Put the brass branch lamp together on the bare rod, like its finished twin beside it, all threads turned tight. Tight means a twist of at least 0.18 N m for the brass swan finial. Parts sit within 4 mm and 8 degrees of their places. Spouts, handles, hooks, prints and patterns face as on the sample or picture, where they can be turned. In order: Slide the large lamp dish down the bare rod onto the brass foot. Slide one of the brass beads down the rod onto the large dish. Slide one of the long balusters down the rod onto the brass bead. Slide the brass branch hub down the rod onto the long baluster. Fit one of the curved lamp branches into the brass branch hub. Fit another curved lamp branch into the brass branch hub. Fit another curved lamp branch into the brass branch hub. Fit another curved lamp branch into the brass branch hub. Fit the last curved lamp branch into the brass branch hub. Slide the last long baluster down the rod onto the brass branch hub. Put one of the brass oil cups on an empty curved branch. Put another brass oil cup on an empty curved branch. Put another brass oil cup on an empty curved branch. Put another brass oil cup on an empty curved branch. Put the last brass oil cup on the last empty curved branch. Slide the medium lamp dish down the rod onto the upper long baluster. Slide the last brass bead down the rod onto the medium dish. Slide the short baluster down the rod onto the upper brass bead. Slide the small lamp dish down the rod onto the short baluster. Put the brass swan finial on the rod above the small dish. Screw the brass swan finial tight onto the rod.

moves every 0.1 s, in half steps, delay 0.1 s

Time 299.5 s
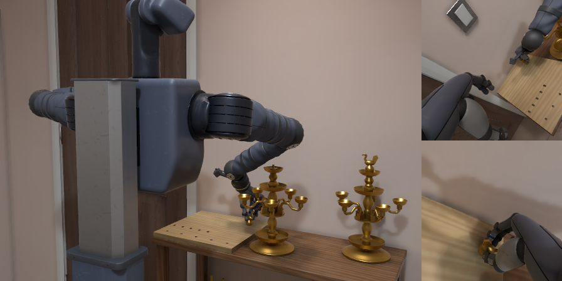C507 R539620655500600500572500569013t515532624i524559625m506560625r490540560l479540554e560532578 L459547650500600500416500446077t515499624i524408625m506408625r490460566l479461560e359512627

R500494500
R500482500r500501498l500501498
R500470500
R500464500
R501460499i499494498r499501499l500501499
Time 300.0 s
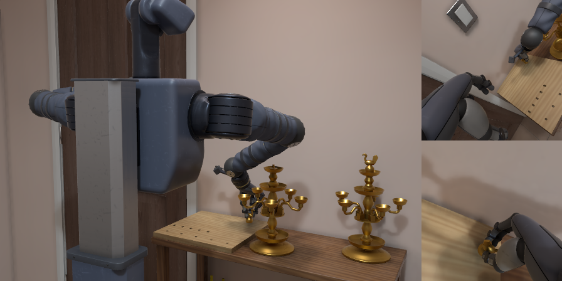C507 R539616655500600500572500569013t515532624i524559625m506560625r491541557l479541552e561530577 L459547650500600500416500446077t515499624i524408625m506408625r490460566l479461560e359512627

R499458499t502514496m500494497
R500456497500502500500t502515495i499493498m500493497r499502499e510470496
R503450489500504500500t502516495i498492498e511464497
R506436477500510500500m499492497
R507418462500516500500
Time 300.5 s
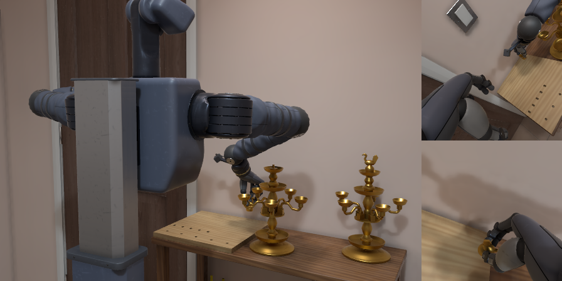C507 R540604654500600500573500568012t515532624i524559625m507560625r490543556l478542551e564523576 L459547650500600500416500446077t515499624i524408625m506408625r490460566l479461560e359512626

R511402449499520501500e531440472 Le501500501
R513396442499524501500e530438470
R514394438499526501500e528440466
R516396436499528501500e526440463
R516400434499530501500
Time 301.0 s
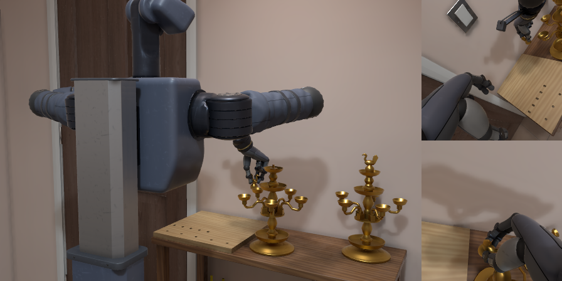C507 R542579640499600500585500553012t515532624i523559626m506560625r490543556l478542551e573508568 L459547650500600500416500446077t515499624i524408625m506408625r490460566l479461560e359512627

R517402429499530501500
R520410421497532500500
R523420412496536501500e520446449
R526438412497534503500e513426442
R530456417499528501500e510430436
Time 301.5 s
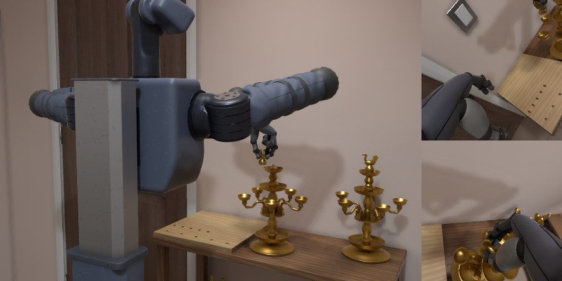C507 R548554620498600500597502525012t515532624i523559626m506560625r490543556l478542551e579494556 L459547650500600500416500446077t515499624i524408625m506408625r490460566l479461560e359512627

R526474432499520501500e509448443
R520488455e504468459
R514496477497504500500
R506498492
hold
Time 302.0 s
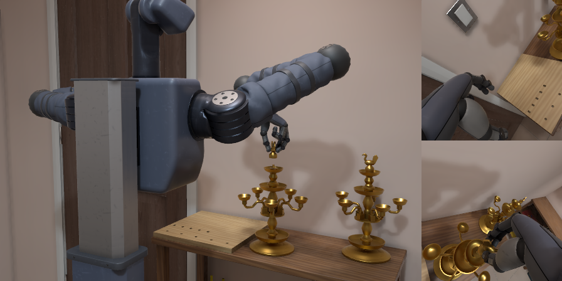C507 R554547604497600500599503510012t515532624i523559626m506560625r490543556l478542551e581482543 L459547649500600500416500446077t515499624i524408625m506408625r490460566l479461560e359512627

hold
hold
R501510499500502503500
R504522499501502504500t500516495i499492497
R503524500501500504500
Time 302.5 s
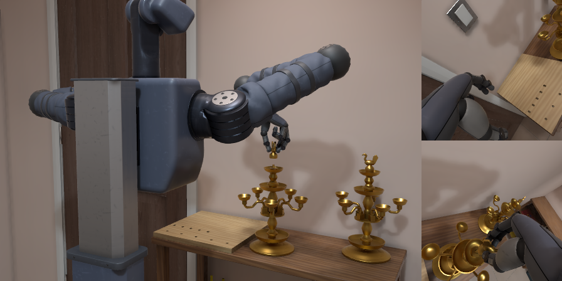C507 R554548604497600499599503509012t515532624i523559626m506560625r490543556l478542551e581482543 L459547650500600500416500446077t515499624i524408625m506408625r490460566l479461560e359512627

R501520501
R500516500
R499514499
hold
hold
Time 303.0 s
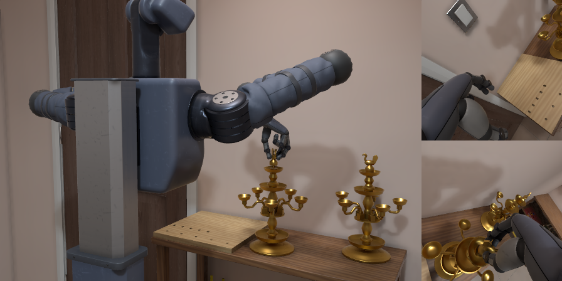C507 R554554604495600500599505510012t514532624i523558625m506560625r490543556l478542551e583485543 L459547650500600500416500446077t515499624i524408625m506408625r490460566l479461560e359512627

hold
R500502500
R500504500500506500500
R501504499500530500500
R501502499500556500500e480492534
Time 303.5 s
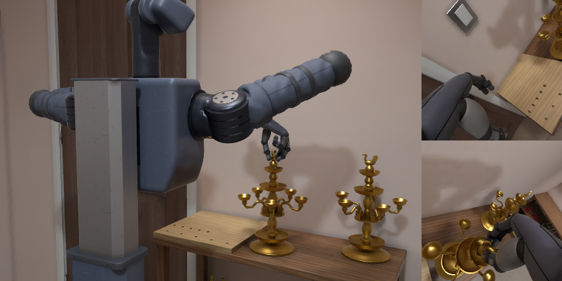C507 R554555604495600500600505505012t514532624i523558625m506560625r490543556l478542551e583486544 L459547650500600500416500446077t515499624i524408625m506408625r490460566l479461560e359512627

R501502499500566500500t503517495i499494498e467476538
R500502497500564500500t502513496i499495498m500494497
R500502497500540500500t501504499i500499499m500498499
Rt500499500i500501500m500501500e494496508
R501500499t500498500i500502500m500502500
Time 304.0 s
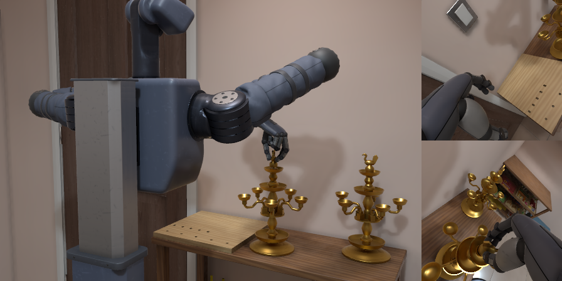C507 R554555604496600503591505458013t514531624i523559625m506561625r490543556l478542551e577483552 L459547650500600500416500446077t515499624i524408625m506408625r490460566l479461560e359512627

R501500499500500500500t500497500i500503500m500503500
Rt500496500i500504500m500504500
Rt501488499i500513500m500511500r500498504l500499504
R500500500t501489500i500514501m500512501r500499504l500499503
Rt501493500m500509500r500498507l501498505
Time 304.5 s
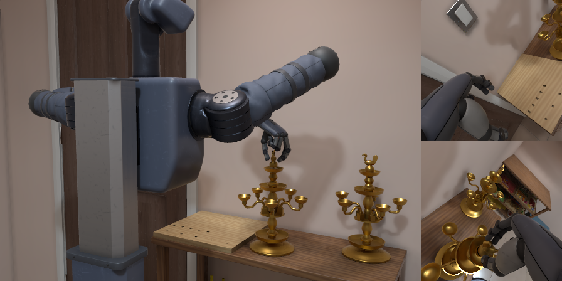C507 R554555604496600503591505458033t514522624i523569625m506570625r490542558l478541553e577482552 L459547650500600500416500446077t515499624i524408625m506408625r490460566l479461560e359512627

Rm500504500l500500503
Rr500500503l500500503
Rr500500502l500500502
Rr500500502
Rl501500501
Rr500500501l501500501
Rr500500501
hold
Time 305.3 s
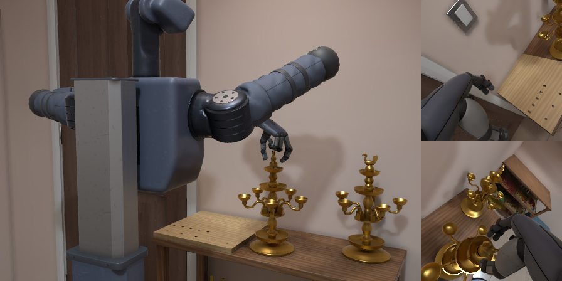C507 R554555604496600503591505458043t515517624i523575626m506576625r490540565l479540558e577482552 L459547650500600500416500446077t515499624i524408625m506408625r490460566l479461560e359512627

R499500501497500494500l500499501
R501498501494500492500e480482514
R513488501e482470501
R524480501499500499500e496478487
R520486500
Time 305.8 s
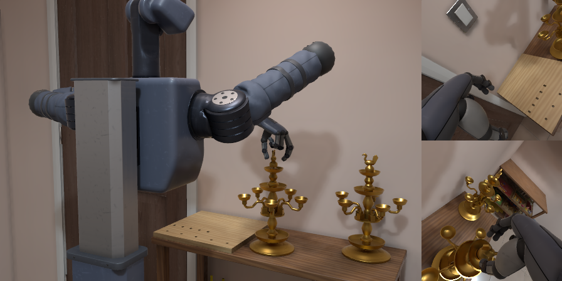C507 R556553605500600500591500458043t515517624i523575626m506576625r490540566l478539559e574479553 L458547650500600500416500446077t515499624i524408625m506408625r490460566l479461560e359512627

hold
hold
hold
hold
hold
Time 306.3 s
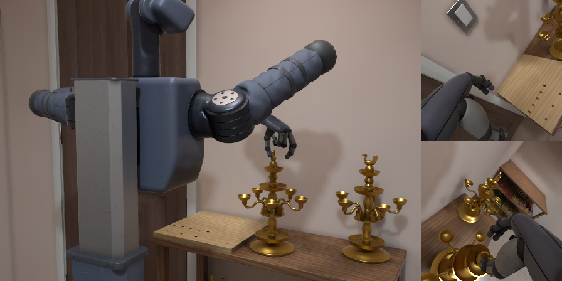C507 R558552605500600500591500458043t515517624i523575626m506576625r490540566l478539559e575478551 L459547650500600500416500446077t515499624i524408625m506408625r490460566l479461560e359512627

R521500507500494500500
R542500511500488500500
R547500496500486500500
R538500473501486499500t501503500
R518500459501486499500t500504500
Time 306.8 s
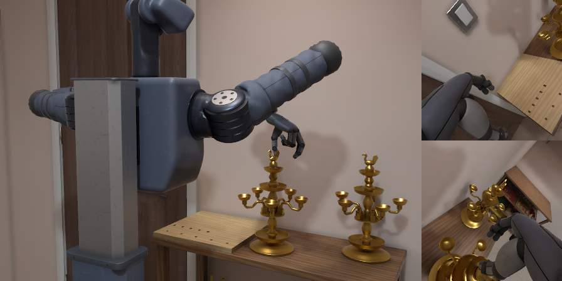C507 R565552605500600500594500466046t515514624i523575626m506576625r490540566l478539559e577479548 L458547650500600500416500446077t515499624i524408625m506408625r490460566l479461560e359512626

R494500455500486500500t499505500
R472500466500486500500
R455500483499486499500e490488504
R453500510499486499500e480486525
R459500532500486500500t498498500e477492537
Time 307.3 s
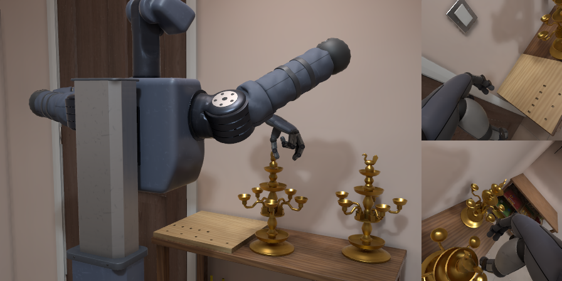C507 R561552597500600500598500479040t515521624i523575626m506576625r490540566l478539559e580478541 L459547649500600500416500446077t515499624i524408625m506408625r490460566l479461560e359512627

R480502548500486500500e482498535
R506502554500486500500t501497500
R530500544500486500500t502497500
R544500527500486500500t504498500
R548502503500486500500t505501500
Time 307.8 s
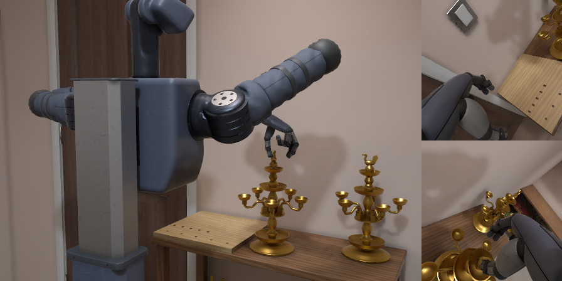C507 R560552608500600500600500492046t512515624i523575626m506576625r490540566l478539559e577478547 L458547650500600500416500446077t515499624i524408625m506408625r490460566l479461560e359512627

R544502479500486500500
R523500460501486501500t502504500
R502500453501486501500t500505500
R477500460501486499500t498505499e507492470
R459500476499486499500t496503499
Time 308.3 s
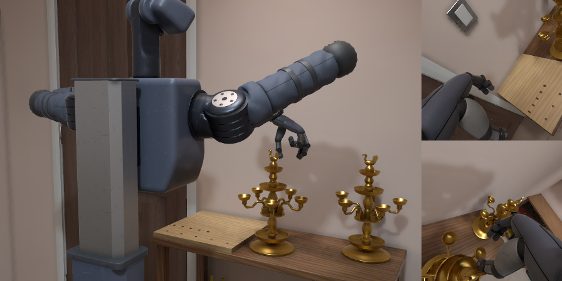C507 R567552601500600500600500506043t519518624i523575626m506576625r490540566l478539559e583480536 L459547650500600500416500446077t515499624i524408625m506408625r490460566l479461560e359512627

R450502501499486499500t495501500
R453500527500486500500t496498500
R472500545500486500500t498497500
R496502552500486500500t500496500
R520500548500486500500t502497501
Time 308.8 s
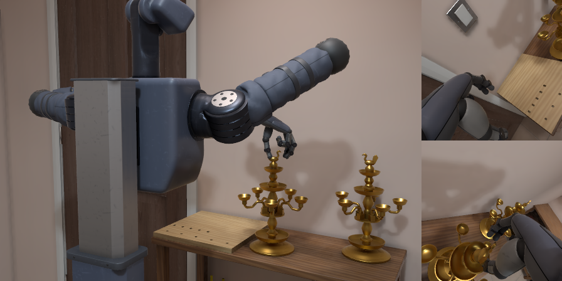C507 R557553606500600500598500519041t511519623i523575626m506576625r490540566l478539559e580478541 L459547650500600500416500446077t515499624i524408625m506408625r490460566l479461560e359512627

R540500534500486500500t505499501e507506490
R548500509501488501500t506502501e517506469
R545500486503488500500t504505500
R530500465501486499500
R507500453500486500500t499505500
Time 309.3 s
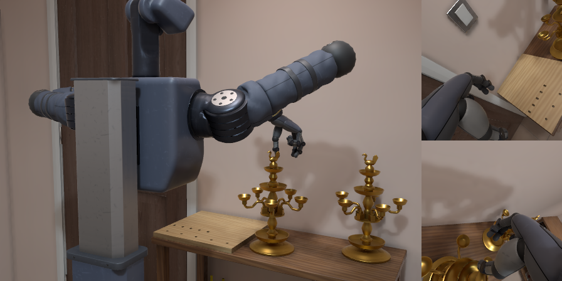C507 R566553609500600500595500531046t518515625i523575626m506576625r490540566l478539559e583480537 L459547650500600500416500446077t515499624i524408625m506408625r490460566l479461560e359512626

R483500458500486500500
R462502470500486500500t496503500
R452502494500486500500t496500499
R450502518500484500500t497498499e483486534
R463502540500484500500t499497500
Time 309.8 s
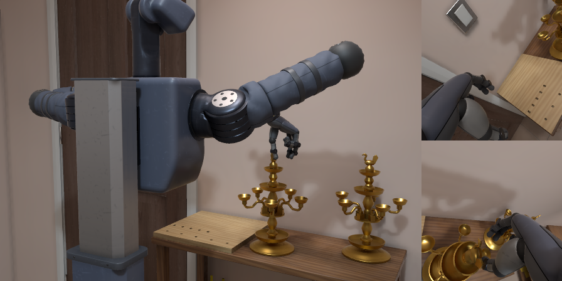C507 R558553604500600500589500545040t514521624i523575626m506576625r490540566l478539559e584480532 L459547649500600500416500446077t515499624i524408625m506408625r490460566l479461560e359512627

R484500552500486500500t500496500
R513500550500488500500t503497501
R535500538500488500500t505499500
R547500516500486500500t505503500
R545502492500486500500
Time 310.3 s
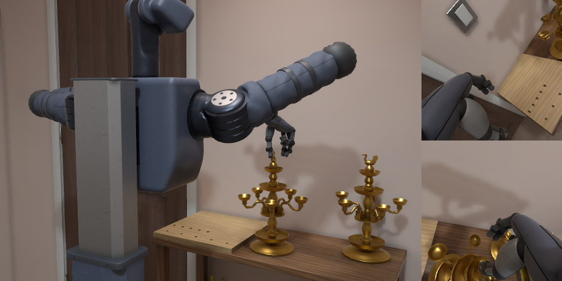C507 R560553614500600500583500556047t515513624i523575626m506576625r490540566l478539559e584481536 L458547650500600500416500446077t515499624i524408625m506408625r490460566l479461560e359512627

R531500469501486499500t500505500e520512443
R513500456500486500500t499504500e517508441
R489500455500486500500t497503500e511506455
R468502462500486500500t496502500
R453502484500486500500t495499500
